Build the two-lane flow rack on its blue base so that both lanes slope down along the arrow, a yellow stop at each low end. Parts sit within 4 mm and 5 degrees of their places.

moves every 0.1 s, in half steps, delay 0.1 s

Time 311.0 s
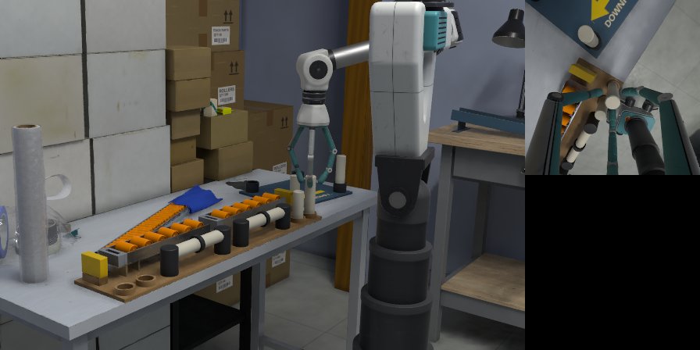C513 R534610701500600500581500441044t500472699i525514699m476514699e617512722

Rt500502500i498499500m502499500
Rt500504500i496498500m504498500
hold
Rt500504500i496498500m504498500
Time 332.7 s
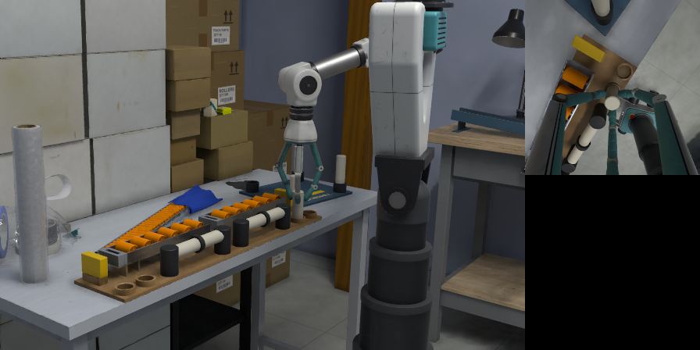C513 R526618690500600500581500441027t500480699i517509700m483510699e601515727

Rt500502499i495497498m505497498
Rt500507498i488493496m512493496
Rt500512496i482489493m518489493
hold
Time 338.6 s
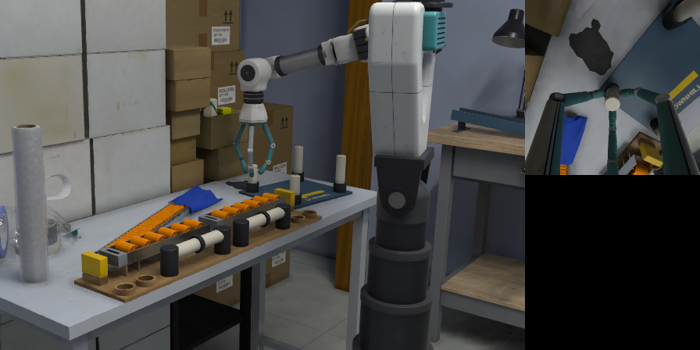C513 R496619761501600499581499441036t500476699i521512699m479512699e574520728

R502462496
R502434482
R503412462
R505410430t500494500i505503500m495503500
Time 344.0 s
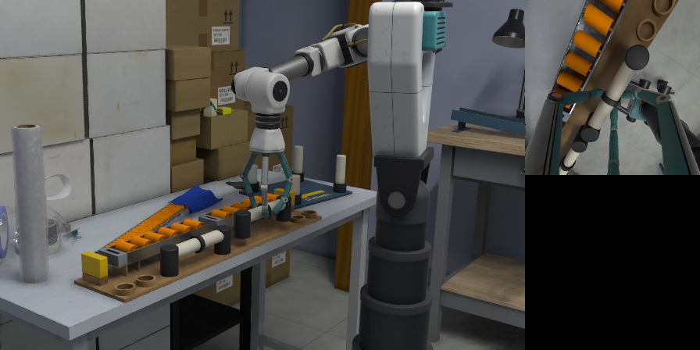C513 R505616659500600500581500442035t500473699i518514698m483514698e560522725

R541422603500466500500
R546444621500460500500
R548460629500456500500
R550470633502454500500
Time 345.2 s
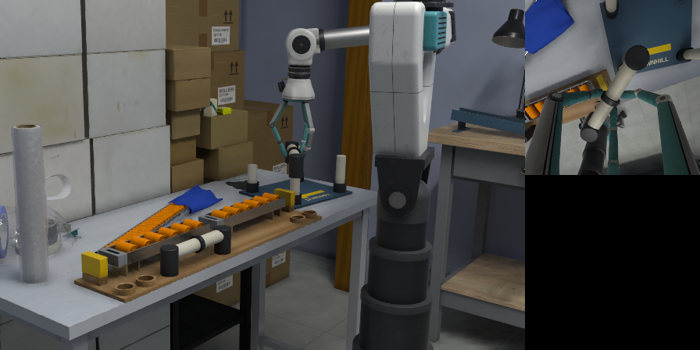C513 R526595720499600500600501507035t500473699i517513698m482513698e615510723

R550472633502454500500
R550472633502454500500
R550472635502454500500
R550474635502454500500
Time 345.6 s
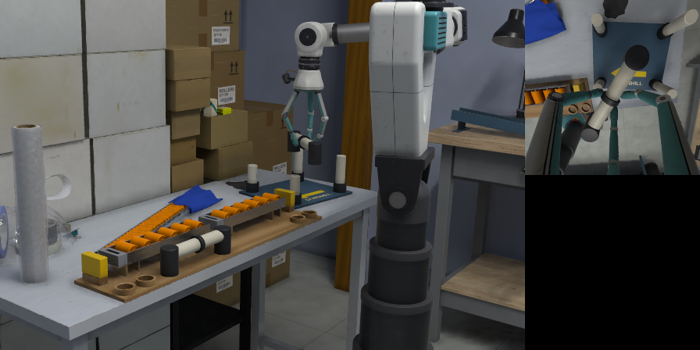C513 R533591743499600500595501533034t500473699i517514698m483514698e620509721

R550474633502454500500
R550476633502454500500
R548482627502456502500
R540498607502462500500
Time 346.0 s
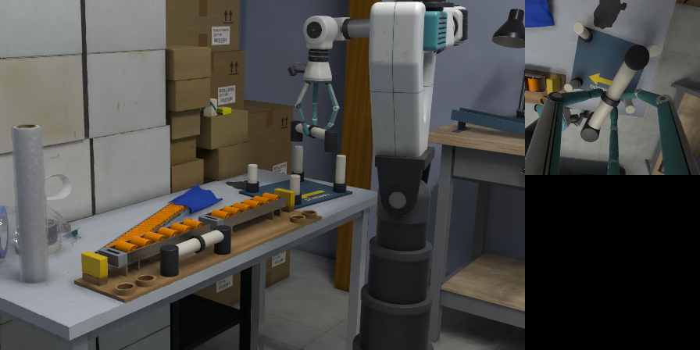C513 R541588766499600500583501556034t500473699i517514698m483514698e620508721

R533514580502472500500
R519524546502482500500
R510524520
R504516504
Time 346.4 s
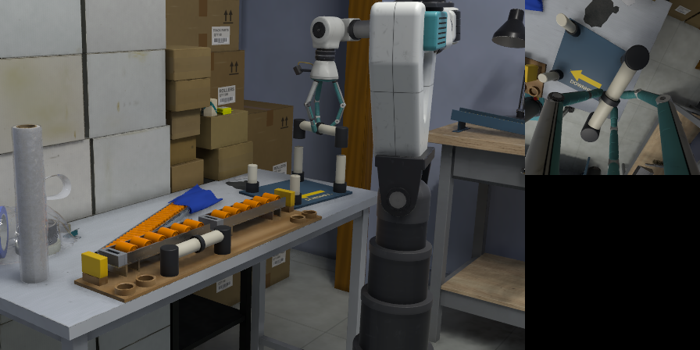C513 R547589781499600499572502570034t500473699i517514698m483514698e616509723

hold
hold
hold
hold
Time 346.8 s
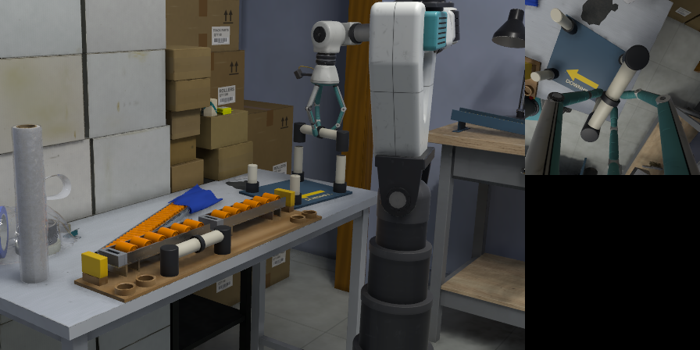C513 R547592782499600500571501571034t500473699i517514698m483514698e616509723

R498500496
R498504498498500502500
R498510498
R500514498
R500518496
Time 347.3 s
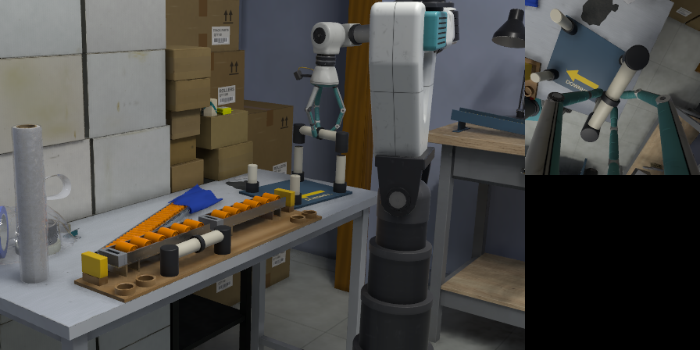C513 R547593782498600499571502571034t500473699i517514698m483514698e615509723

R502520496
R502522496
R502522496
R500522496
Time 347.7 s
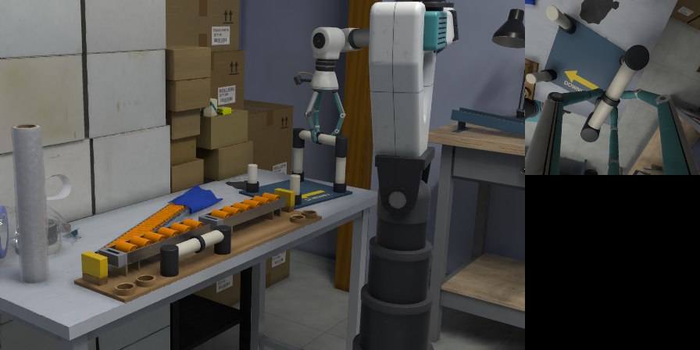C513 R547597782498600499571502571034t500473699i517514698m483514698e615510723

R500520498
R500514498
hold
R502500496
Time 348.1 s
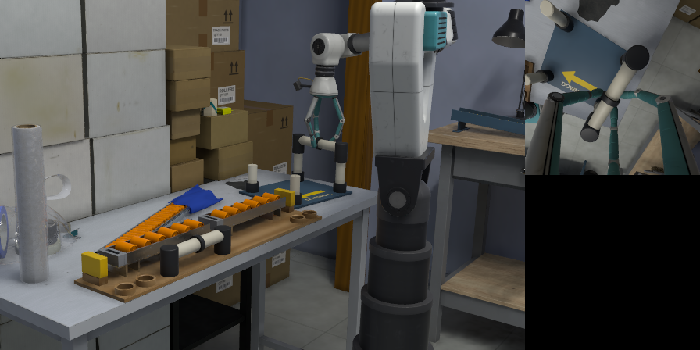C513 R547601782498600499571502571034t500473699i517514698m483514698e614510723

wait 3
Rm506492498
Rt500507498i499495499m501495499
Rt500498500i507500501m493500501
Rt500493501i513503502m487504502
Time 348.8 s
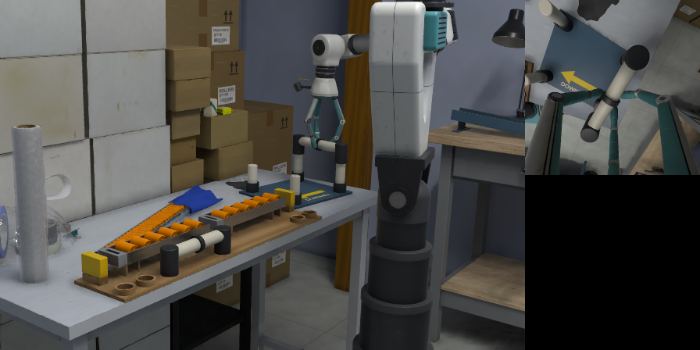C513 R547602782498600499571502571034t500473699i517514698m484514698e614510723

Rt500492501i513504502m486504502
Ri510504501m489504501
Rt500498500i503502500m497501500
hold
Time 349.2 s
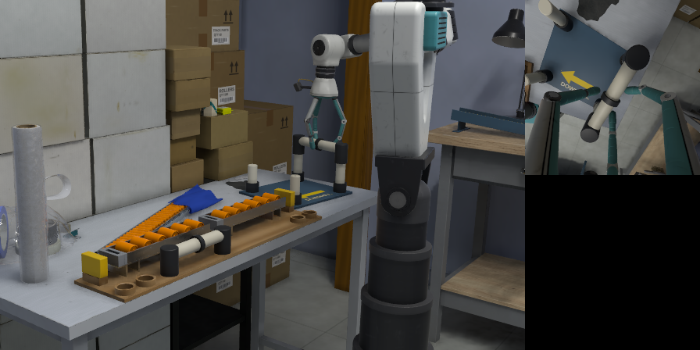C513 R547602782498600499571502571057t500465700i530517700m470517700e614510723

R500492496
R500474496
R498448492500502500500
R490422472500506500500
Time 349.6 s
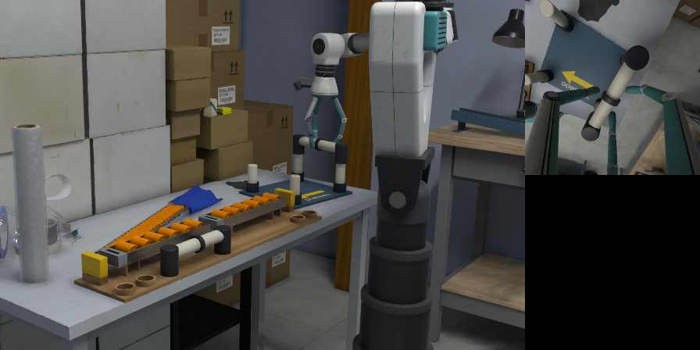C513 R547600782498600499571503571058t500465700i531518699m469518700e614510723

R481408448500512498500t500499500i501500500m499501500
R465424415500518498500
R454452391500524498500
R446482375500528500500
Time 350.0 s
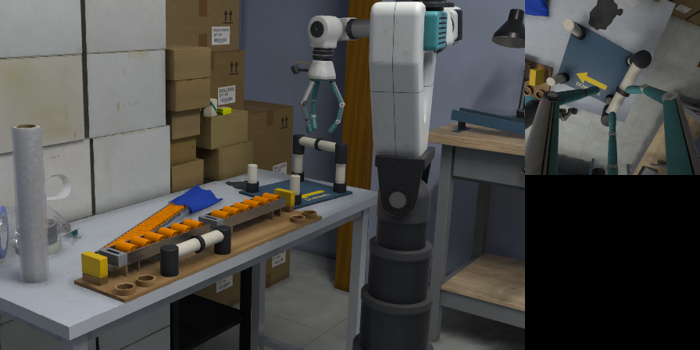C513 R543587773498600499576502565060t500464700i532518699m469518700e617508722

R442500369500530500500
R442510367498532500500
R440514367498532500500
R440514367498532500500
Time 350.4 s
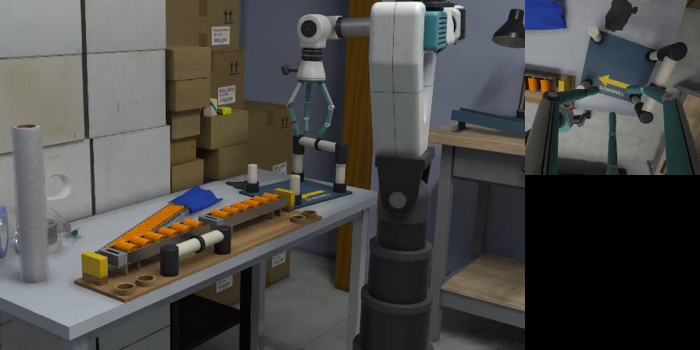C513 R534587752498600500586501551060t500464700i532518699m468518700e619508721

R440514367498532500500
R442516367498530500500
R442516367498530500500
R442516367498530500500
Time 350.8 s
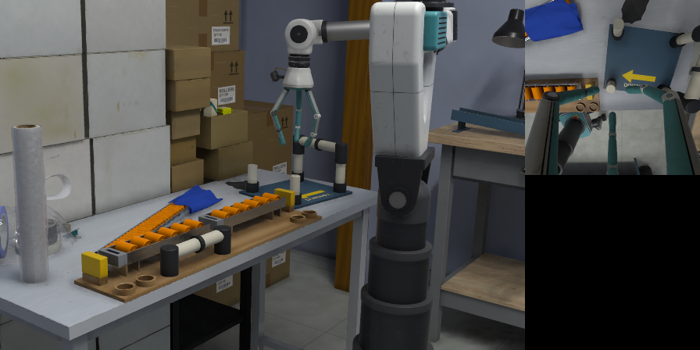C513 R524590731499600500593501536060t500464700i532518699m468518700e614509723

R442514367500532500500
R440514367500532500500e424518521
R440514367500532500500
R440514369498532500500
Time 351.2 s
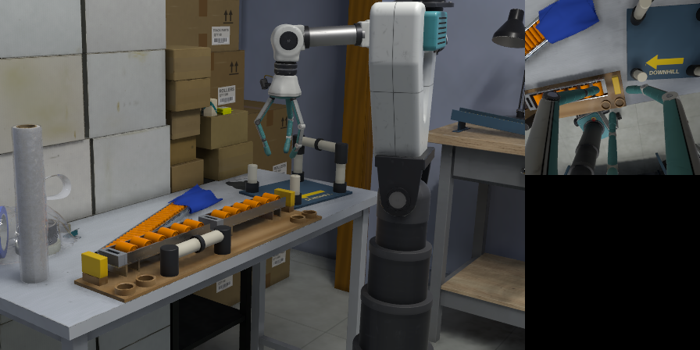C513 R514593709499600500598501518060t500464700i532518699m468518700e603512726

R442516369498532500500
R442516369498532500500
R442516367500530500500
R442514367500530500500e376526494
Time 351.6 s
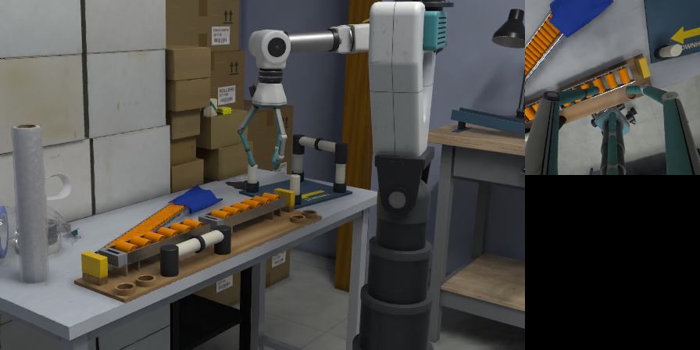C513 R504596688499600500600501500060t500464700i532518699m468518700e586516728

R440514367500530500500e370526486
R440514367500532500500e368526478
R442516367500532500500e366530468
R442516367500532500500
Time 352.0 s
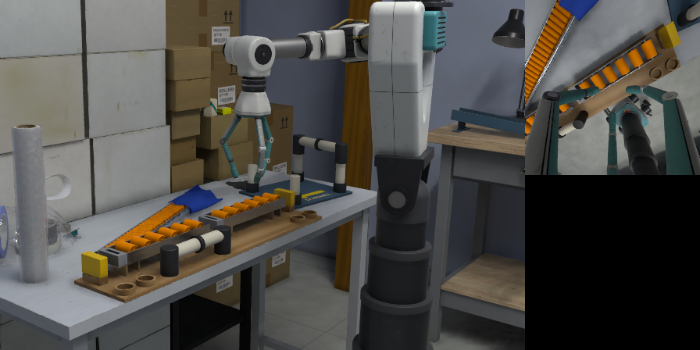C513 R495599666499600500599501483060t500464700i532518699m468518700e563521726

R442516369500532500500
R442516369500532500500
R442516367500530500500
R442516367500530500500
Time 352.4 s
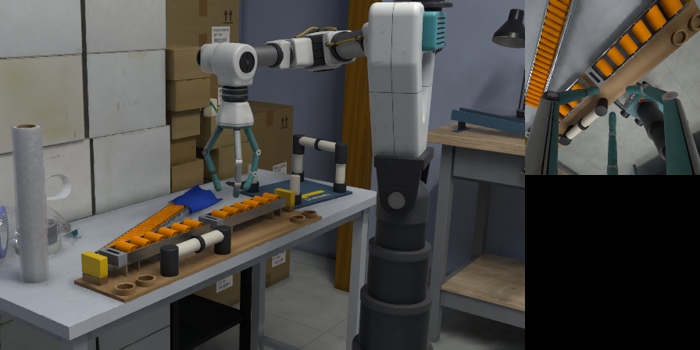C513 R484602642500600501593500463060t500464700i532518699m468518700e534528714

R442516367500530502500
R442518369500530502500e397524410
R446522375500530502500
R454528395500524502500
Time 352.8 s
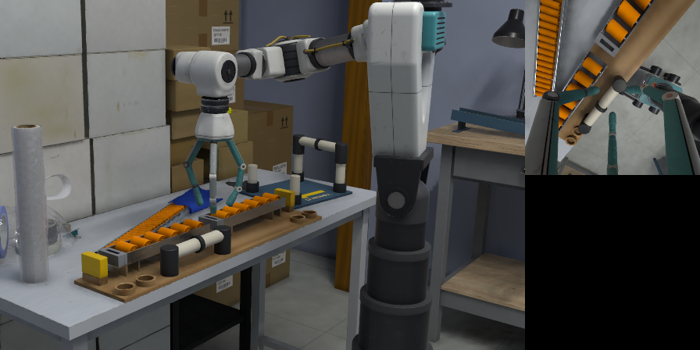C513 R475605623500600501587500450060t500464700i532518699m468518700e520532702

R467532422498518500500
R481532454498512500500
R492530478
R498520492500502502500
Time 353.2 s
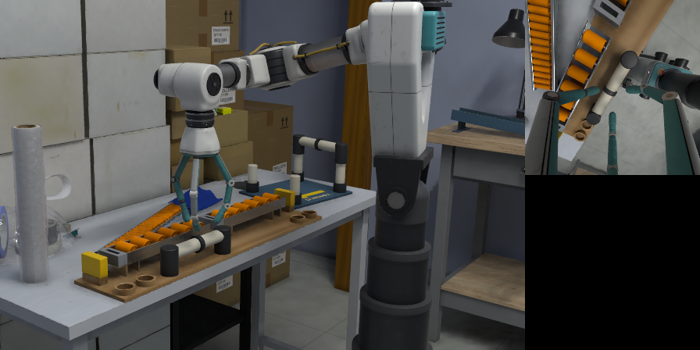C513 R470611611501600500581500441060t500464700i532518699m468518700e510536690

hold
hold
hold
hold
R502510498
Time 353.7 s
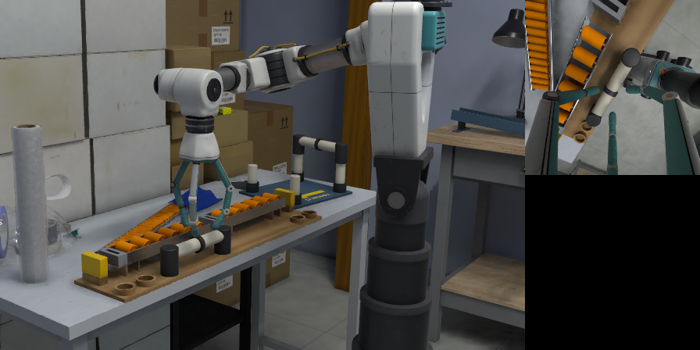C513 R470613610500600500581500441060t500464700i532518699m468518700e510537689

R502522498
R502538498
R502544498
R500542498
